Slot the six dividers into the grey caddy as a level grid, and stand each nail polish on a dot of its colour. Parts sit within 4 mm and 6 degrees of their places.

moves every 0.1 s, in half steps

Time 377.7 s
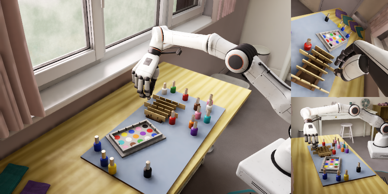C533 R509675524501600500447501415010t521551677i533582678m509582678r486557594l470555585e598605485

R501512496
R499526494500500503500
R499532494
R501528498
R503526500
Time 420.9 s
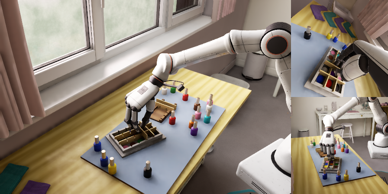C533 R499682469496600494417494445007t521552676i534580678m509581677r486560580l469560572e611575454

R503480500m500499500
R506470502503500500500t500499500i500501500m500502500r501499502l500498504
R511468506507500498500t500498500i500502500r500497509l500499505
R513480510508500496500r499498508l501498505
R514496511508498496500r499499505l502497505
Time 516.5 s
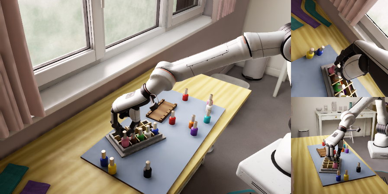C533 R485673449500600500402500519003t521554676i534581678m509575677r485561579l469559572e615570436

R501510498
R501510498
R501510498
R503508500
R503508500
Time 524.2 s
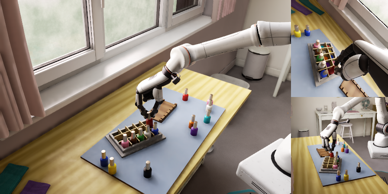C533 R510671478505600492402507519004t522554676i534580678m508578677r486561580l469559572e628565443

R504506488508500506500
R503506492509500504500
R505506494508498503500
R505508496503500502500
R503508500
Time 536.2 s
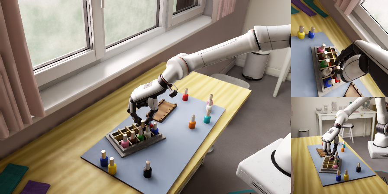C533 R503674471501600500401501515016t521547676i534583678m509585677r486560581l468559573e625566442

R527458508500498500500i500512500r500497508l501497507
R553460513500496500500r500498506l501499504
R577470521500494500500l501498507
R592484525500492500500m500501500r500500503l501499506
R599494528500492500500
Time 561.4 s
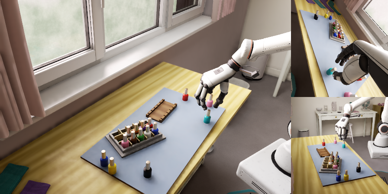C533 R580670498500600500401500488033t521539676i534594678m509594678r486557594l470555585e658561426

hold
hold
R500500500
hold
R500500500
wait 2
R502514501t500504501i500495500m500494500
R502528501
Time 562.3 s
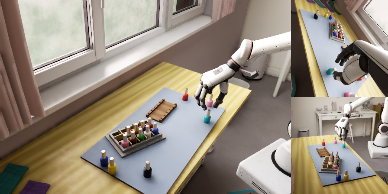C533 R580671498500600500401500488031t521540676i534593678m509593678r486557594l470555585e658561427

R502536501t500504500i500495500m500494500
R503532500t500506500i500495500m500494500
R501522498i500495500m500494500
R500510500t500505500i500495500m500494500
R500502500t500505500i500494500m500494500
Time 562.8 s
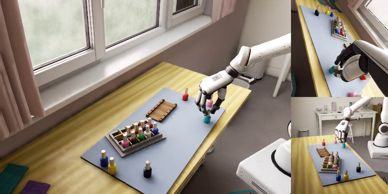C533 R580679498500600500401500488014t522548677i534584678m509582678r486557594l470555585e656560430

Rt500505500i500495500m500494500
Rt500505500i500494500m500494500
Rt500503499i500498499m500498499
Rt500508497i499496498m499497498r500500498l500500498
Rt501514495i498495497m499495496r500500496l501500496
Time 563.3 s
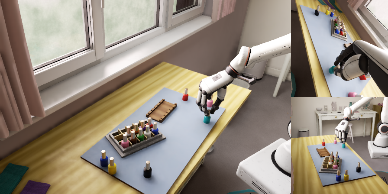C533 R580679498500600500401500488006t522551677i534580678m509577678r486557593l470555584e656560430

Rt501515495i498493498r500500496l501501496
Ri498492498m500494498r500500496l501501496
Ri498491497m500495498r500500496l501501496
Rr500501496
Rr500501496l500501497
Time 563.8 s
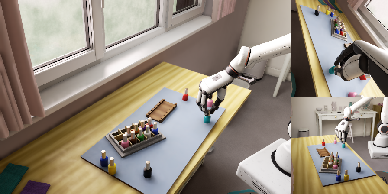C533 R580679498500600500401500488004t522553676i534580678m509576677r486557586l470557578e656560430

R501482498r500501496l500501497
R498460499
R491432496r499501496l500501497
R480412493
R462406484498504499500
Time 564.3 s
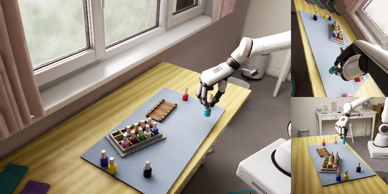C533 R578665497500600500401500488004t522553676i534580678m509576677r486559581l469559573e659561424

R445412476497506498500r500502499l500501499
R429424471497506498500
R419440468497506498500
R409454464496508499500
R403466462496508499500
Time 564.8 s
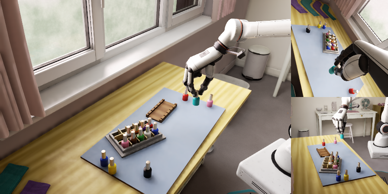C533 R558647489503600498400503495004t522553676i534580678m509576677r486560580l469560572e661561426

R402474461496508499500
R400482459497510500500
R400490459497510500500
R400494459496510502500
R399498461496510502500
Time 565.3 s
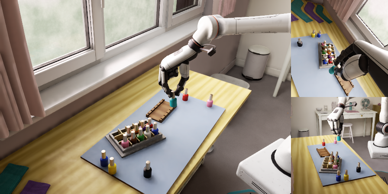C533 R530643478506600494400506503004t522553676i534580678m509576677r486560580l469560572e649561435

R397498460497508500500
R397500460496508499500
R399500461496510499500
R399500461497510500500
R400502459497510500500
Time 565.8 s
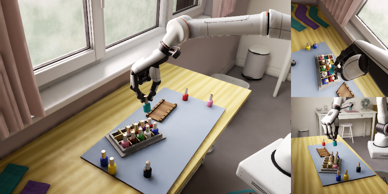C533 R502643467509599490401510511004t522553676i534580678m509576677r486560580l469560572e628565441

R402510461497508500500
R407526464497508500500
R426556472497508500500
R450584483
R474592491
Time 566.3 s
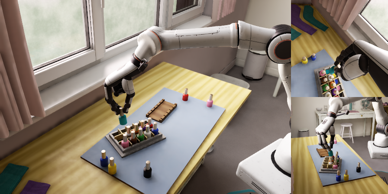C533 R480654458510599488402512517004t522553676i534580678m509576677r486560580l469560572e608574442

R490582497499502504500
R499562502
R503540502
R503518502
hold
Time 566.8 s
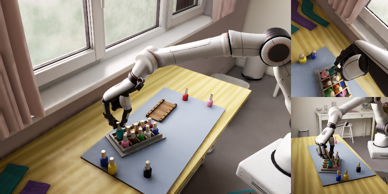C533 R478669457509599487402511518004t522553676i534580678m509576677r486560580l469560572e605576443

hold
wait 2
Rt501512496m500497498r500501499
R504498501
hold
hold
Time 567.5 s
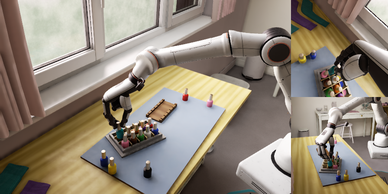C533 R478669457509599487402511518004t522553676i534580678m509576677r486561579l469560572e605576443

hold
R503500500
R504504498
R504506498
R502504501
R500502503502500501500
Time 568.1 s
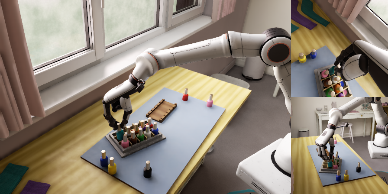C533 R478670457509599488402511518004t522553676i534580678m509576677r486561579l469560572e605576443

R503502500508500503500
R508504493511500506500
R512504491511500508500
R513506492510500507500i498490496m500496499
R512504494508500506500
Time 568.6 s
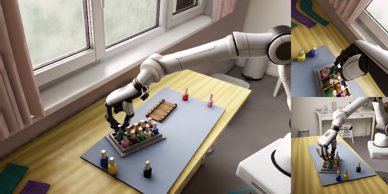C533 R480672456503600496402504519004t522553676i534580678m509576677r486561579l469560572e609574440

R509506494506500505500
R504508495505500504500
R502510497
R501510498
R503508500
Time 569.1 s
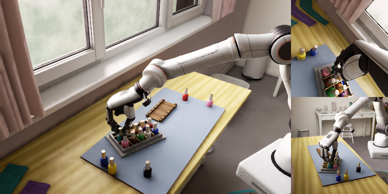C533 R480675456501600499402501519004t521552676i534580678m509576678r486561579l469560572e610573439

R503508500502500501500
R501508498
R501506498
R503502500
hold
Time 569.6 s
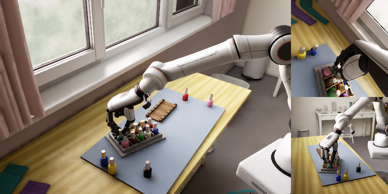C533 R480677456501600500402501519004t521552676i534579678m509576678r486561579l469560572e609573439

hold
R503500500500502500500t501509498i499494498m500498499
R503500500500504500500t500502500i500499500m500499500
R503500500500506500500t500499500i500501500m500501500
R503500500500506500500t500499500i500502500m500502500
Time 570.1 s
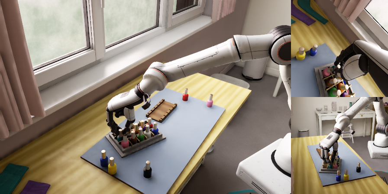C533 R480677456501600499403501522007t521550677i534581678m509576678r486561579l469560572e609573439

R503498500t500499500i500502500m500503500
R500492500t500498499i500502500m500503500
R500478500t500493499i500507500m500510500r500499502l500499502
R505464496t500488500i499512500m500515500r500495505l501497507
R517456478500502500500t500491500i499509500r500497508l501498504
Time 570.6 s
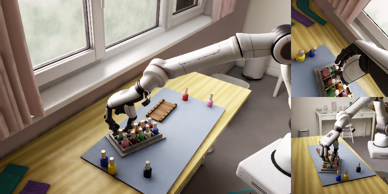C533 R481672455501600500403501523028t521541676i534591678m509590677r486557583l469557577e611572439

R532456454t500496500i500505500r500499505l501498507
R546468432500502500500r500500503l500500504
R556484422500504500500r500500503l500501504
R560494415501504498500l501500502
R560498415501504498500r500500503l501500502
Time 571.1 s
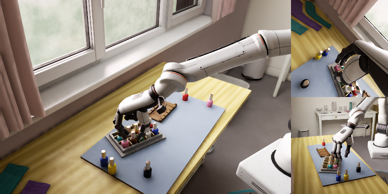C533 R494666435500600500404500526033t521539676i534594678m509594678r486557589l469557582e624566432

R558502416r500500503
R557506418500502497500r500500503l500499501
R550508427498502499500r500500503l500499501
R542512441498502499500
R529516462
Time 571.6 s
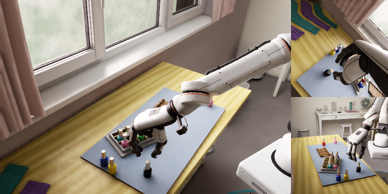C533 R507669416500600500404499529033t521539676i534593678m509594678r486557594l469556584e634563429

R517516478
R507510490
hold
R502498501500500500500
hold
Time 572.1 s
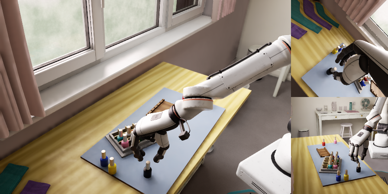C533 R508671414500600500404500529033t521539676i534594678m509594678r486557594l469556584e634563428

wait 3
R500500500
hold
hold
R502498501
hold
hold
R502512501500502500500t500504500i500495500m500496500
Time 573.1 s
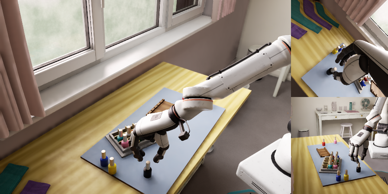C533 R508671414500600500404500529033t521539676i534593678m509594678r486557594l469556584e634563428

R500526503
R502534501i500495500m500495500
R502532501t500503500i500495500m500495500
R502522501i500495500m500495500
R502510501t500503500i500495500m500495500
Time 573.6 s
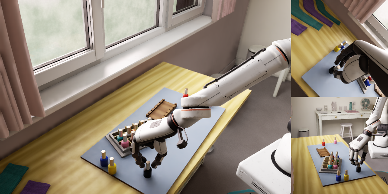C533 R507679415500600500404500529019t521545676i534585678m509585678r486557594l469556584e630564427

R502502501t500503500i500495500m500495500
Rt500503500i500495500m500495500
Rt500503500i500495500m500495500
Rt500503500i500494500m500495500
Rt500503501i500494500m500495500
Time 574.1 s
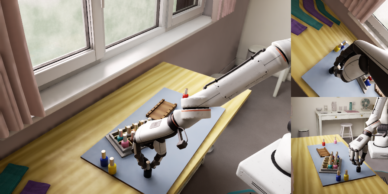C533 R508679415500600500404500529008t522548676i534577679m509578678r486557594l469556584e630564427

Rt500499500i499499499m500495500
Rt500504499i499498499m499499499r500500499l501500500
Rt501511497i498496498m499498498r500500496l501500497
Rt501511497l501501496
Rr500500496
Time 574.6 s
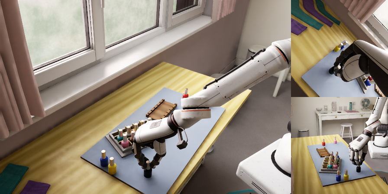C533 R508679415500600500404500530006t521550676i534577678m509577678r486557590l470557581e630564427

R502496501t501509497i499493498m500496498r500500496l501501496
R502480501r500500496
R500458503r499501496l500501497
R501430508t501510498r499501496l500501497
R502408517m500496499r500501496l500501497
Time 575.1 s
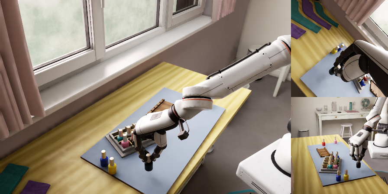C533 R507668416500600500404500530005t521550676i534576678m509576677r486558584l470558576e634563428

R501398531500498500500t502511497m500495498r500501496l500501497
R501400548t502512496i498492497l500501497
R499414567500496500500t502513496m499494497r499502498
R499428584500496500500
R498450599498496499500r499502499
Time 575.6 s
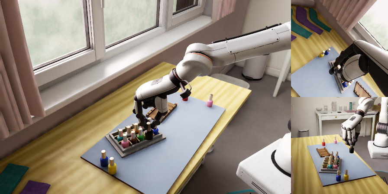C533 R507645433500600500404500527004t521551676i535576678m508575677r486559580l469559572e643561431

R497468606500496500500r500502499
R498484612501496498500
R499492610503496500500
R498496612502494501500
R497498613502494501500
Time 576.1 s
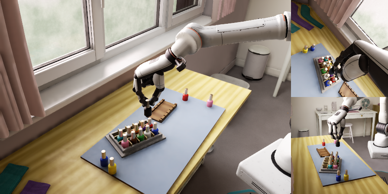C533 R506642463500600500402500522004t521551676i535576678m508575677r486561579l469559572e640562435

R498506609502496501500
R500518603502496501500m500496498
R501552578
R501584548
R500594523
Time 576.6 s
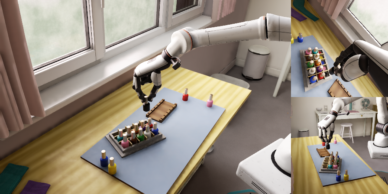C533 R505656484501600499402501520004t521551676i535576678m508575677r486561579l469559572e632564442

R503584510
R504560501502500501500
R504538498
R501516498
hold
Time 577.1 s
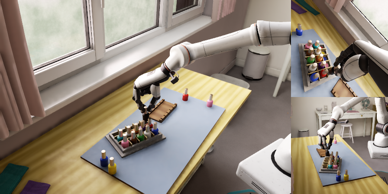C533 R505668485500600500402500520004t521551676i535576678m508575677r486561579l469559572e628565444

Rt503513496i497491497m500496499
hold
hold
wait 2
R504496498
hold
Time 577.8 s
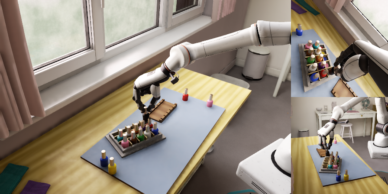C533 R506668485500600500402500520004t521551676i534576679m508575678r486561579l469559572e628565444

hold
hold
R500500500
R496500499
R492502497
R497506498
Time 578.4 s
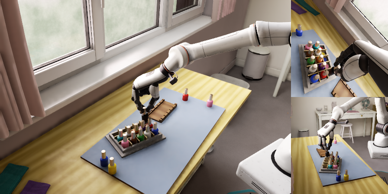C533 R504669484500600500402500520004t521551676i534576679m508575678r486561579l469559572e627566444

R501508498
R503506500
R503504500
R503504500
R501504498
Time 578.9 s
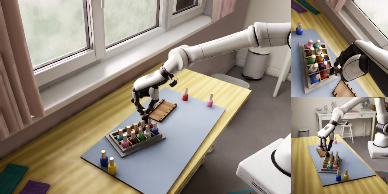C533 R504671484500600500402500520004t521551676i534576679m508575678r486561579l469559572e626566444

R501504496
R502506494
R502506494
R501508496
R501508498
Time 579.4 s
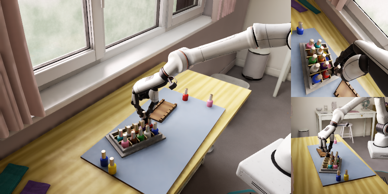C533 R504673483500600500402500520004t521551676i534576679m508575678r486561579l469559572e625566444

R503510500
R503510500t502512496m500497498
R502510501t502508498i498492497m500499499
R502510501
R502510501
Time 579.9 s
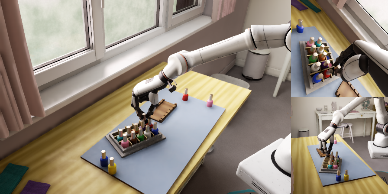C533 R504676483500600500402500520004t521550676i534576679m508575677r486561579l469559572e624567445

R502506501
R503498500t502511497i498492497
Rm500498500
hold
hold
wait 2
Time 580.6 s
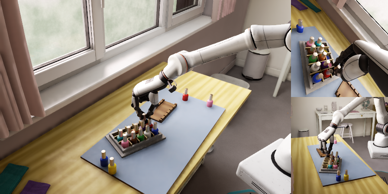C533 R504676484500600500402500520004t521550676i534576678m508575678r486561579l469559572e624567445

R501498498500502500500t502509497i498493497
R501498498500504500500t501503499i499497499m500499500
R503498500500506500500t500499500i500501500m500501500
R503498500t500499500i500501500m500502500
R503496500500502500500t500498500i500502500m500503500
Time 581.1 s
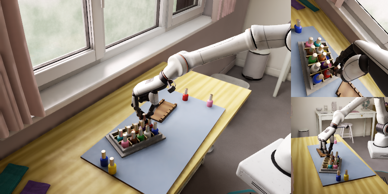C533 R504676483501600500403500523007t521548676i534578679m508576678r486561579l469559572e624567445

R503492500t500498500i500502500m500503500
R503478500t500495500i500506500m500507500r500499501l500499501
R506464502t500491500i500515500m500513500r500498506l501498505
R528458516t501489500i499515499m500514500r500498505l500498504
R555460530t501493500i499509499r500498509l501498507
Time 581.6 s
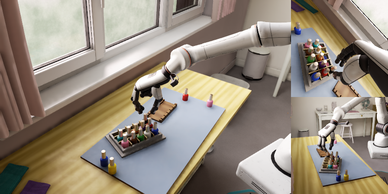C533 R508669486500600500403500523033t521537676i534593678m508591678r486559585l469557577e628565444

R579472542t500498500l500499505
R588486549500498500500t500502500m501501500r500499506l500500504
R593494553t500503500l500500502
R596496553r500500503l501500502
R596496553l501500502
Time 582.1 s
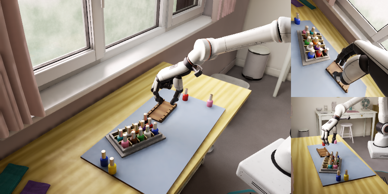C533 R532666499499600500403499522033t522539676i533594678m509593678r486557593l469556583e642562441

R596498553500498497500l501500502
R594500554l500499501
R594500554l500499501
R596500555500498497500
R596502553
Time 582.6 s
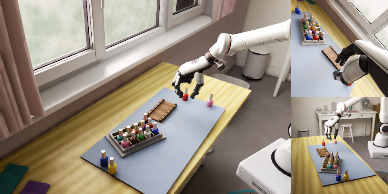C533 R557666514499600500402499521033t522539676i533594678m509593678r486557594l469555584e650561437

R594502554
R594504554
R593506553500498497500
R591508552
R582510547
